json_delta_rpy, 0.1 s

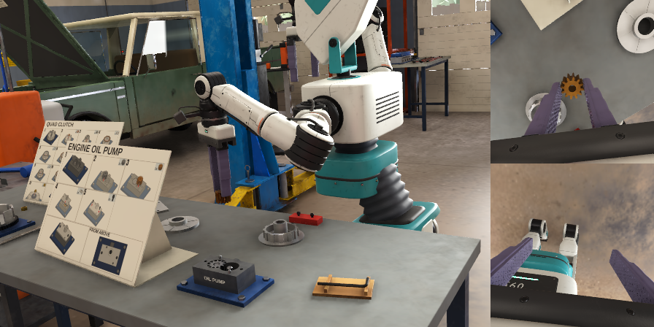R 278 -121 342, 0 0 -100, 0 -100 0, 128. L 162 496 129, 0 0 -100, 89 -45 0, 37. Base. Camera -674 1428 493, 61 -76 -24, -79 -61 -10

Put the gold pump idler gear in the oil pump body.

{"left": {"grip": 0.21}, "base": {"forward": -11.7, "left": 0.1, "turn_left": -0.2}}
